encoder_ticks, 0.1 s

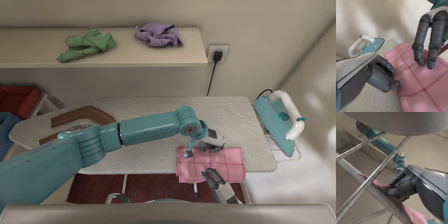R joints -3 49 -80 101 -117 -69 136, 239 -137 896, 77 39 -50, 44 22 87, 0, tips 14 38 125, 22 49 125, 2 48 126. L joints 49 0 -81 80 53 -53 -13, 334 -162 895, 0 -1 -100, -5 100 -1, 23, tips 15 -28 124, 21 -67 125, 4 -66 125. Torso joints 416. Base. Head 0 54. Camera 108 0 1463, 58 0 -81, 0 -100 0
2012,2603,1141,3194,716,1268,3598,0,14,38,125,22,49,125,2,48,126,2609,2045,1127,2958,2655,1446,1896,23,15,-28,124,21,-67,125,4,-66,125,416,0,0,2048,2047,2667

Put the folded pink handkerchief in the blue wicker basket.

2011,2603,1141,3195,716,1269,3597,0,19,73,108,18,27,114,5,36,118,2605,2047,1125,2955,2654,1451,1893,0,18,-56,113,20,-50,119,4,-57,122,416,0,0,2048,2047,2667
